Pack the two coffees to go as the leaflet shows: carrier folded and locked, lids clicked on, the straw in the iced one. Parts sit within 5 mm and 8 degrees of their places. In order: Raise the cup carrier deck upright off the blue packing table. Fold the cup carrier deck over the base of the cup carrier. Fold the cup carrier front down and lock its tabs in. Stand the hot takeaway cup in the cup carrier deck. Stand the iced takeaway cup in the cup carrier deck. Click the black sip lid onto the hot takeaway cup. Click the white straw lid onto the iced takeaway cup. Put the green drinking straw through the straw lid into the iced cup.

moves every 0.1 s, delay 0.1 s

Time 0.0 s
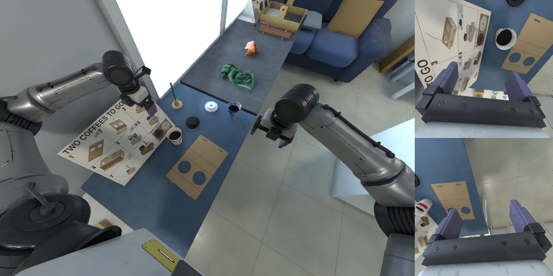C564 R554612308500600500586500449094e604576244 L434615342500600500586500449094e364578301

hold
B500499504
B500495514
B500490529
B500484543
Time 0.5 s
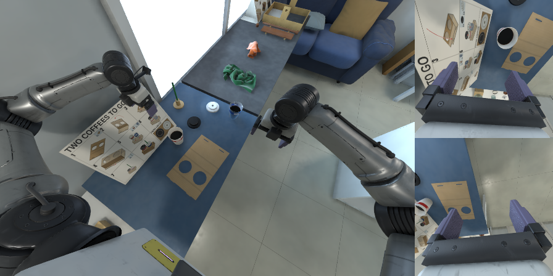C564 R554612308500600500586500449094e604576243 L434615342500600500586500449094e365578303

B500480555
B499476565
B497473573
B495471578
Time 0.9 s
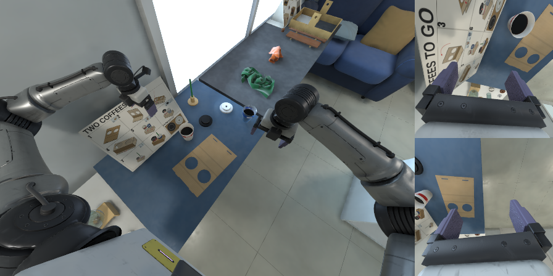C564 R554612308500600500586500449094e604576241 L434615342500600500586500450094e366578305

B494471579
B493472577
B492475573
B491478566
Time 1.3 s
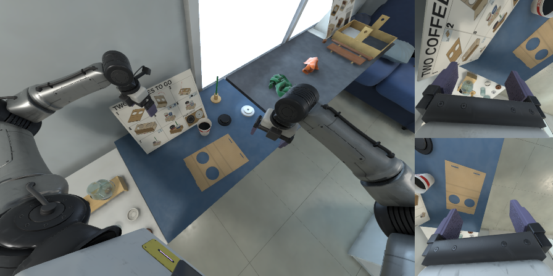C564 R554612308500600500586500449094e604576242 L434615342500600500586500450094e366578305

B492482556
B493486544
B495491530
B497495516
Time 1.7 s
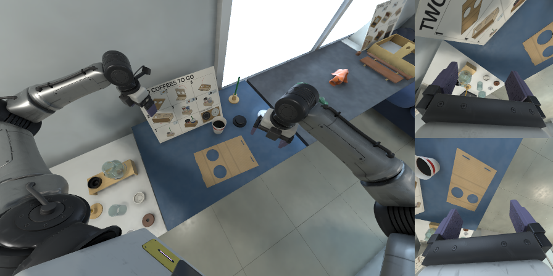C564 R554612308500600500586500449094e604576244 L434615342500600500586500449094e364578301

hold
hold
hold
hold
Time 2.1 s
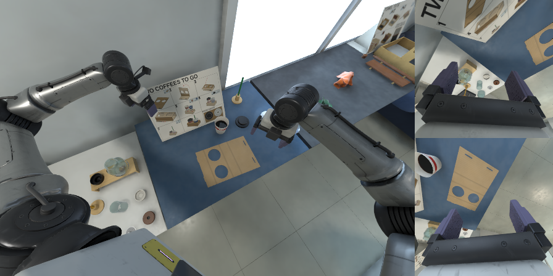C564 R554612308500600500586500449094e604576244 L434615342500600500586500449094e364578301

hold
hold
R498509500501497505460 L516505493500504500460
R495519500502494510460 L533510484500508500460
R494527499503492513460 L548515476500511500460
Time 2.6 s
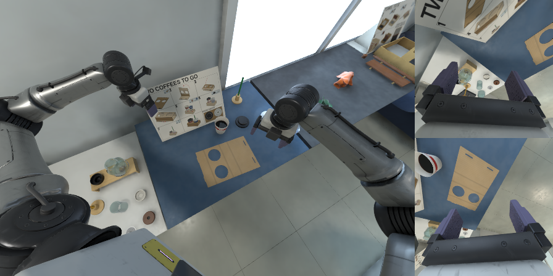C564 R553615308496600501587504452094e605580242 L438616340500600500584500447094e368583304

R494528499504491514500 L554516474500513500500
R492529500504491515500 L557516473500514500460e543529526
R492529500504491515460 L558516473500514500500e545517527
R493529500504491515460 L557516473500513500500e546509527
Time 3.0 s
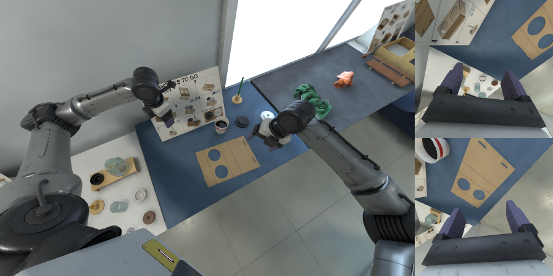C564 R551625308478598503590522462077e606588239 L457622331500600500575500434071e380594312

R493529499504491515460 L557517472499514499500e550511524
R493528499504491515460 L556517472500514499500e553509521
R492528499504491515460 L557517473500514500500e557511518
R493527500504491515460 L557517473500513500500e559506516
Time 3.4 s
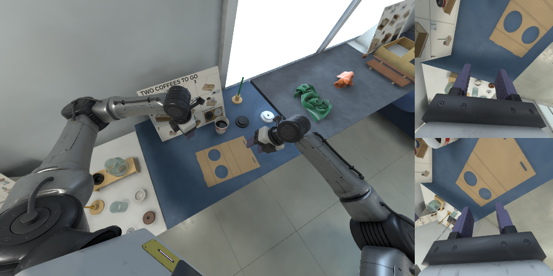C564 R547638307455589504587545477036e605602233 L483629318500600500559500419049e406599324

R493528499504491515500 L557518473499513500500e561509511
R493529499504491515500 L554522474500513499500e557513504
R492531499504491514500 L549528476500512499500
R492534499504491514500 L536534482500509499500
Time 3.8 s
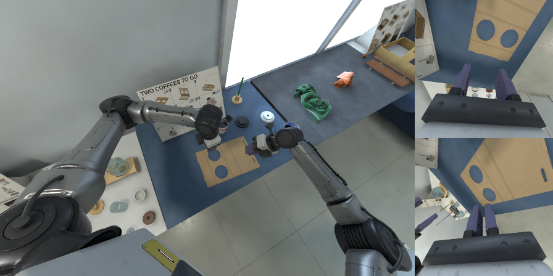C564 R545648307439579502579561489005e603610230 L503636309499600500545500411049e425602326

R493537499503492513500 L522537489500506500500
R495536499502494510500 L510537495
R496532499502496507500 L503536498
R498527499502497504500 L501535500
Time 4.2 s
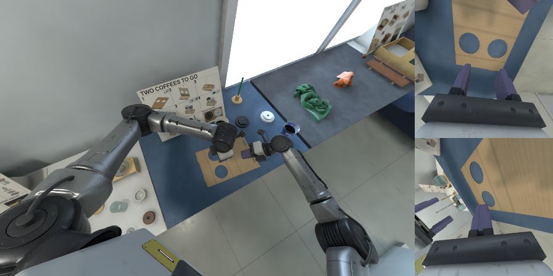C564 R542663307426567497567574500000e596620229 L515651304499600500536501407049e436610323

R499523500501498503500 L500535500
R499520500 L500535500
R500518500 L499534500
R500512500 L500528500e497515491
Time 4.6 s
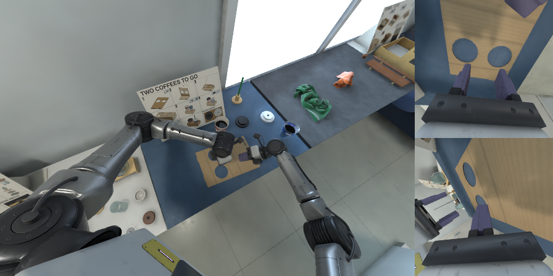C564 R542673307422563496563578503000e590625230 L515665303499600500536500407049e435616320

L500521500
L500511500
L500504501
hold
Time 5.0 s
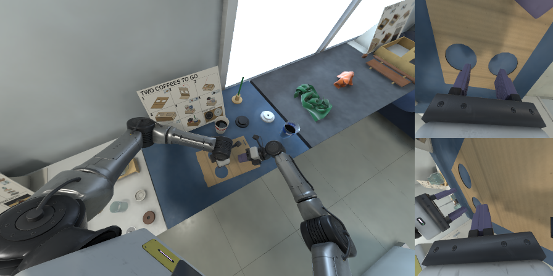C564 R542675307422563496563578503000e589625230 L515674303500600500536500407049e435621317

L500500500
hold
hold
L499511500
L498522501
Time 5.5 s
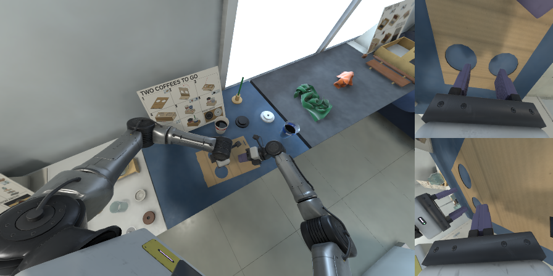C564 R542675307423563496563578503000e589625230 L515675304500600500536500407049e434621316

R499500500 L498525500
L499520500
R499500501 L500514500
L500511500
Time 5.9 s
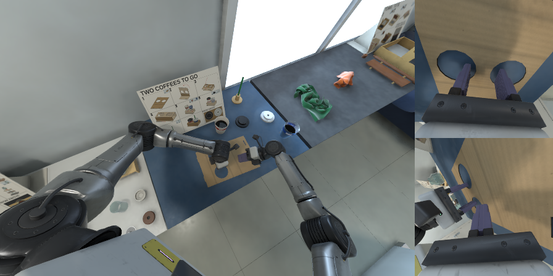C564 R541675307423563496563578503000e589625231 L514684304500600500536500407049e434624314

L499506500
R500500500
R500500500 L499503500500500500486
hold
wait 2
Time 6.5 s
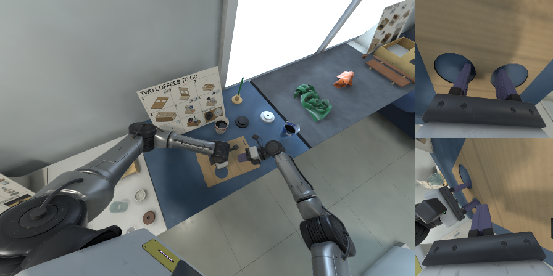C564 R541675307423563496563578503000e589625231 L514685304500600500536500407049e434625314

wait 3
L499503500500500500495
hold
hold
L494501500500503500500
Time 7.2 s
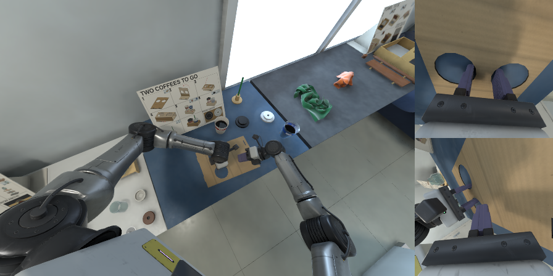C564 R541675307423563496563578503000e589625231 L514685304500600500536500407039e434625314

L489499500500506500500
L481499501500510500500
R499501500 L477499501500513500500
R500508500e498499502 L476499502500513500500
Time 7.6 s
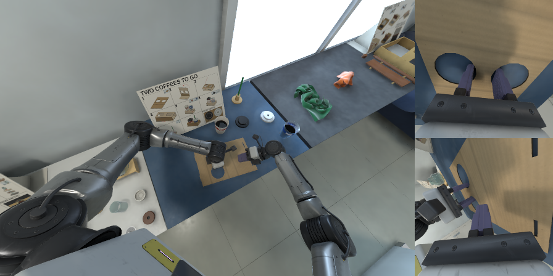C564 R541675307423563496563578503000e589625231 L508685304500600500524500403039e428623315

R500516500 L478500501500513500500
R500517500 L479501501500512500500
R499515500 L482503501500510500500
R500511500 L489502500500506500500
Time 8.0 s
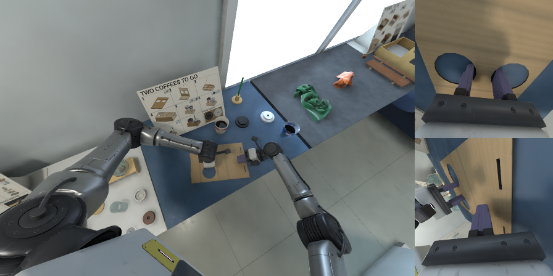C564 R541681307422563496563578503000e587626232 L500685304500600500509500400039e422621316

R500509500
R500506500
hold
hold
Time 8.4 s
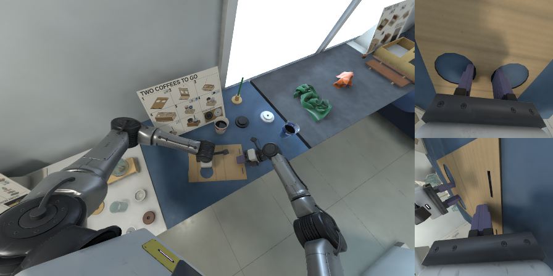C564 R541683307422563496562578503000e585627232 L498685304500600500506500400039e420620316

L499495500499500509500
L501488500499500517500
L503483500499500521500
L504482499499500520500
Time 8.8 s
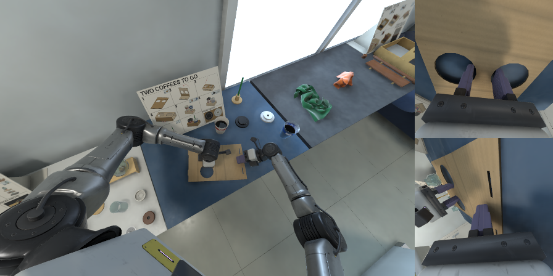C564 R541683307422562496562578503000e585627232 L499681304482598499506500400039e428619318

L505483499499500520500
L506483499499500521500e541487507
L508483500499501521500e545479509
L509483500499501521500e547473509
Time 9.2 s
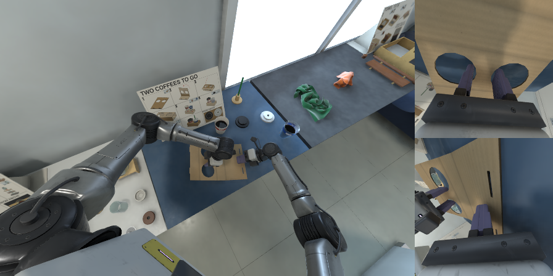C564 R541683307422563495562578504000e585627232 L500676304457590497506500400039e440616320

L510484500499501520500e547474505
L511485500499501520500e547475501
L512486500499501520500e548477496
L511488499499500520500e547479492
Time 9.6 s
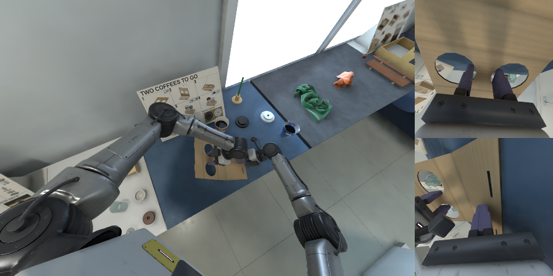C564 R541683307422563496563578503000e585627232 L504669305430571496506500400039e463604321

L505498499499500517500e537487490
L497508499499501513500e526494491
L494514499500501506500e513500494
L495513499500501500500e504500498
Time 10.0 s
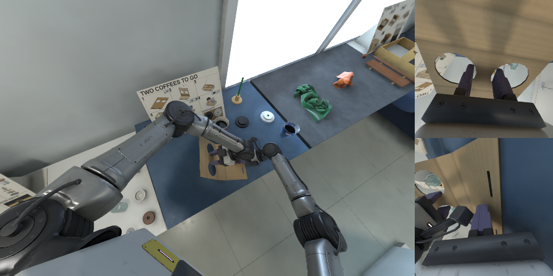C564 R541683307422563496562578503000e585627232 L504670305418557495506500400039e473601319

L496508499e500499500
hold
hold
hold
L497504499501500492511e493492507
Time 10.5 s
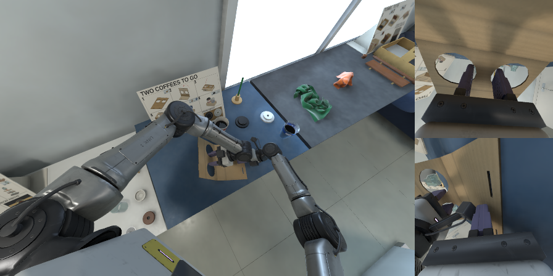C564 R541683307422563496562578503000e585627232 L503673305419559495506500400039e473600318

L494506499501500484500e481488514
L494506499501500480500
L493505499501500480500
L491498499501500480500
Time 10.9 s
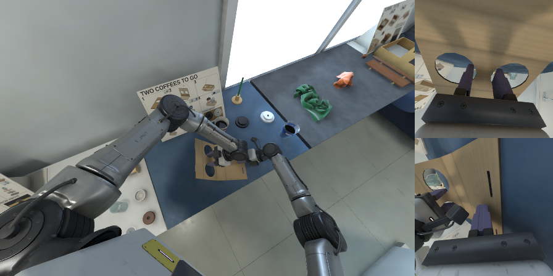C564 R541683307422563496562578503000e585627232 L502674304432573496506500400041e467597323

L487487499501500479500
L482470499501500479500
L475459499501500479500
L470459499501500479500
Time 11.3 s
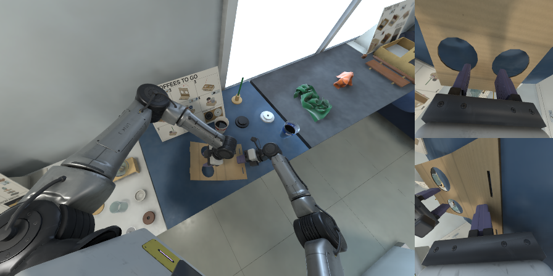C564 R541683307422563496562578504000e585627232 L497669304456590498506500400050e449590330

L464469498500500479500e427476504
L457485497500500479500
L453498497500500480500
L458505497501500483500
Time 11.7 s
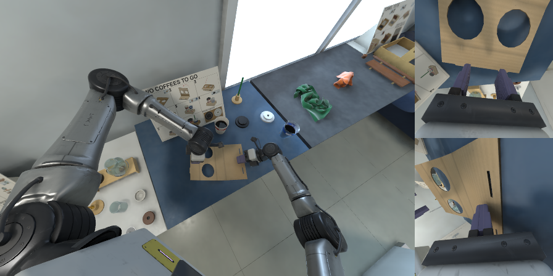C564 R541683307422563496562578503000e585627232 L480656303488599499505500400050e410580330

L469505498501500488500
L484503499500500493500
hold
hold
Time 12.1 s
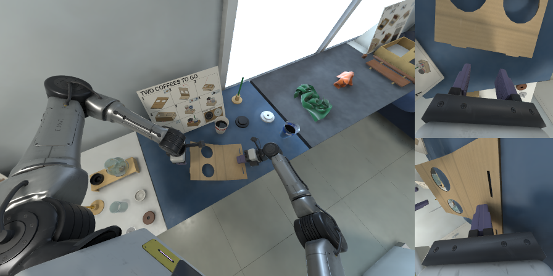C564 R541683307422563496563578503000e585627232 L470658303504600500505500400050e395581324

hold
L501517499
L503533499500499500500
L506539499500499499500e515520502
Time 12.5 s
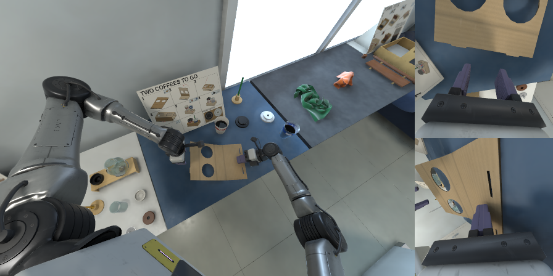C564 R541683307422563496562578503000e585627232 L470660303504600500505500400050e396582324

L509531500500500498500e515516502
L513511501501500496500e510507502
L517489501501500493500e503497502
L519476501501500491500
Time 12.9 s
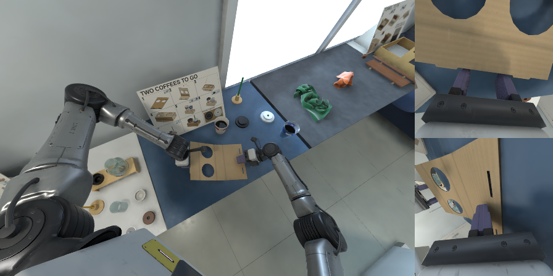C564 R541683307422563496562578503000e585627232 L474672303506600500506500400050e402588325

L521475501500500490500
L522475501500500489500
L523476501501500488500
L525478501501500487500
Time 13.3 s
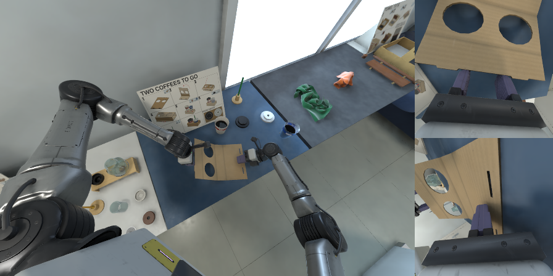C564 R541683307422563496563578503000e585627232 L483661303522598501506500400050e400585326

L527481502501500486500
L527483502501500486500
L526485502501500485500
L523489501501500483500
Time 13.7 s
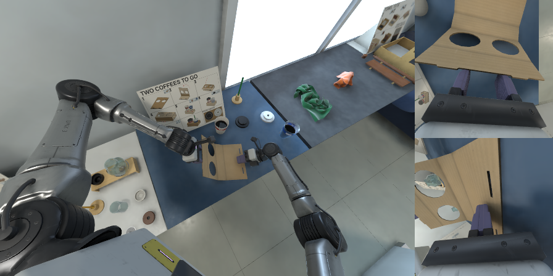C564 R541683307422563496563578503000e585627232 L493653304540592503506500400050e401585326

L520493501501500481500
L518495501501500480500
L518495501501500479500
L520497501501500479500
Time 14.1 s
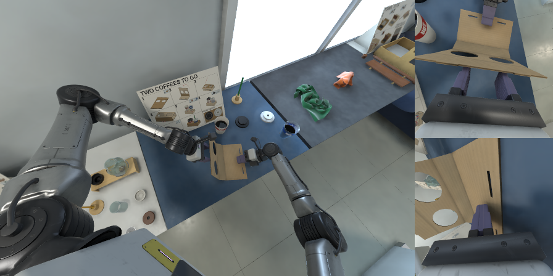C564 R541683307422563496563578503000e585627232 L501650305560580504506500400050e398589324

L520499501501500480500
L521502501501500482500
L519507501501500484500
L515516500501500490500
